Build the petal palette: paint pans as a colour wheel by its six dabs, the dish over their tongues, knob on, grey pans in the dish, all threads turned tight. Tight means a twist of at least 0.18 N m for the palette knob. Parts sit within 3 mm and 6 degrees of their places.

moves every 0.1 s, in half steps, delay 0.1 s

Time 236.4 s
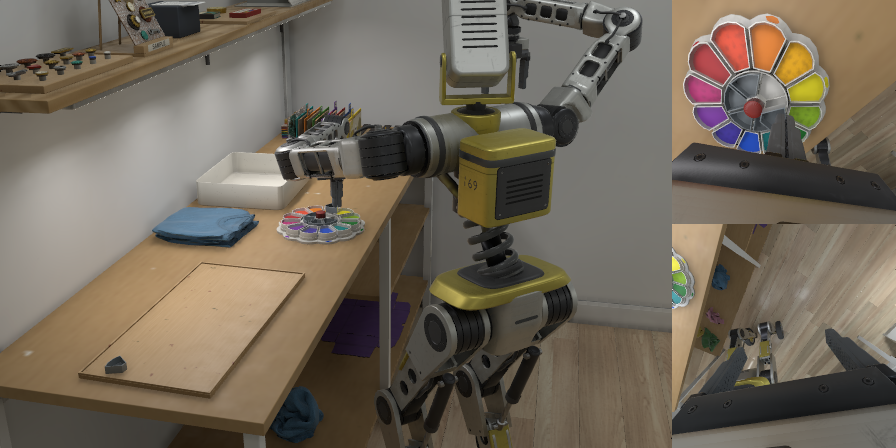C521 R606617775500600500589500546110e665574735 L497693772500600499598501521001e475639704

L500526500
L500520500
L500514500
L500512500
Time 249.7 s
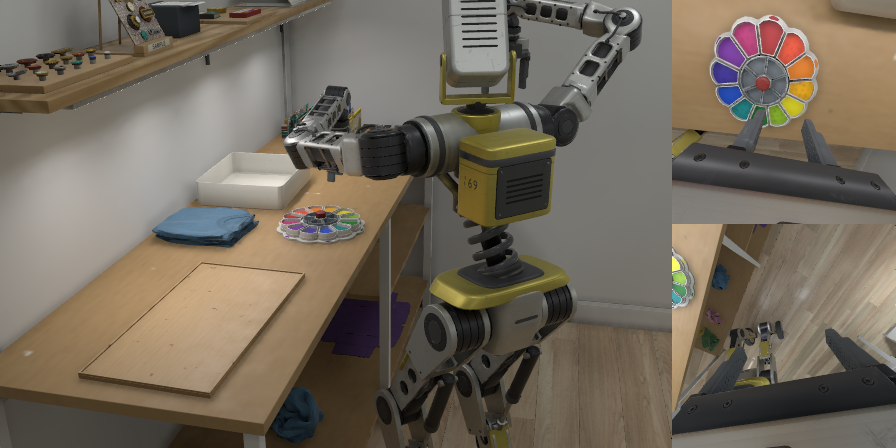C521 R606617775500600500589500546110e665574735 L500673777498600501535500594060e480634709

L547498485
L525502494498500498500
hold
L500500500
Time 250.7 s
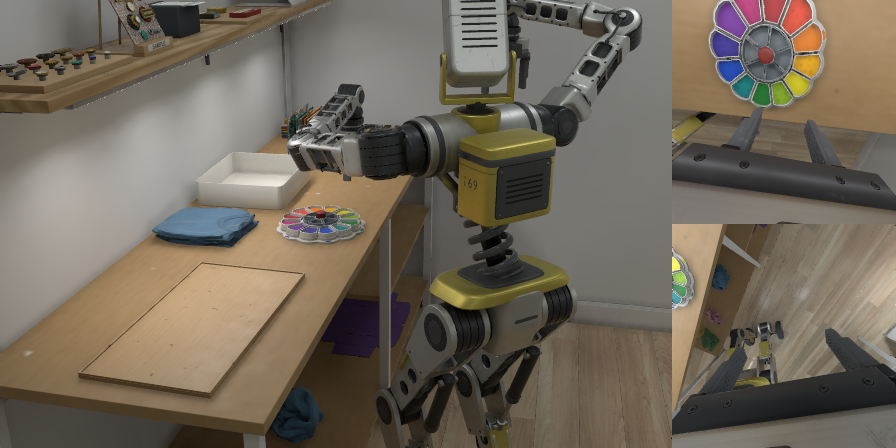C521 R606617775500600500589500546110e665574735 L507673775500600500535500594060e481634710

hold
hold
hold
hold
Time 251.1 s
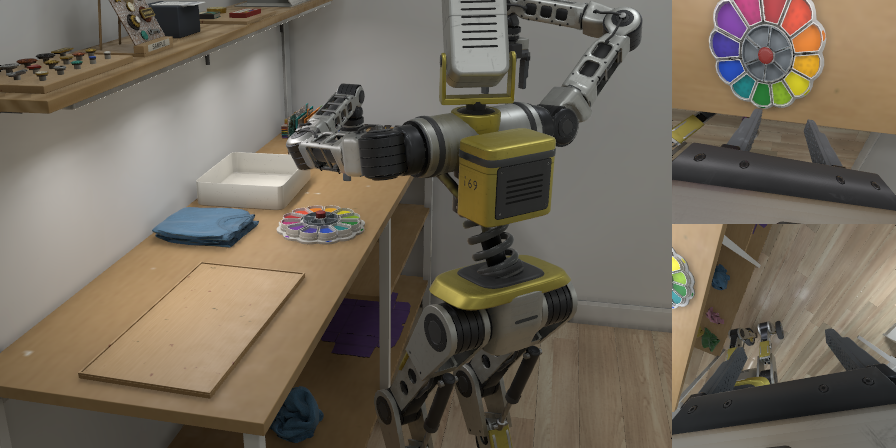C521 R606617775500600500589500546110e665574735 L507673775500600500535500594060e481634710

hold
hold
hold
hold
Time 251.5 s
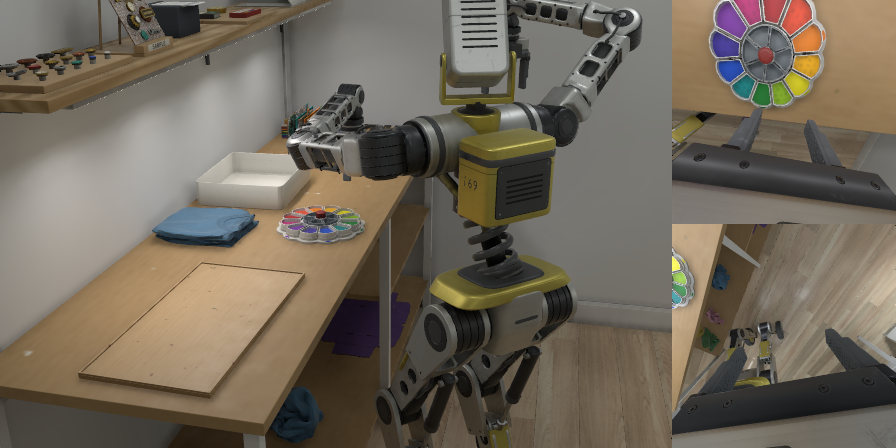C521 R606617775500600500589500546110e665574735 L507673775500600500535500594060e481634710

done
